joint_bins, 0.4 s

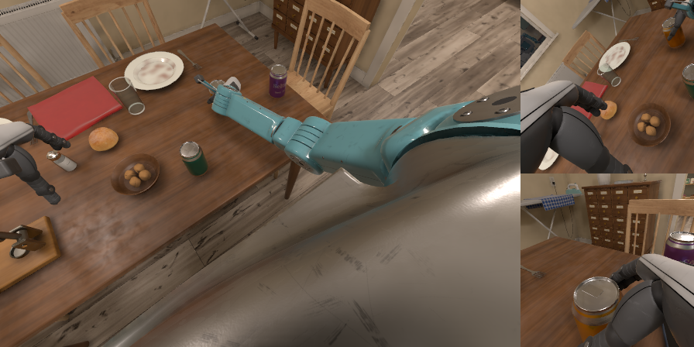R joints 40 10 -23 53 -28 -49 124, 684 -297 91, 68 19 -71, 26 -96 0, 85, tips 15 -3 125, 21 97 126, 4 97 125. L joints 55 36 -44 120 44 -93 38, 480 140 298, 0 0 -100, -94 34 0, 96, tips 15 12 123, 21 -106 124, 4 -106 125. Torso joints 359. Camera 102 -39 646, 37 -28 -88, -60 -80 0

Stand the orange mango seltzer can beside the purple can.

128 128 128 128 128 128 128 174 128 137 128 128 119 128 128 118 128 128 128 128 128 128 128 128 255 128 128 128 128 128 128 128 128 128 128
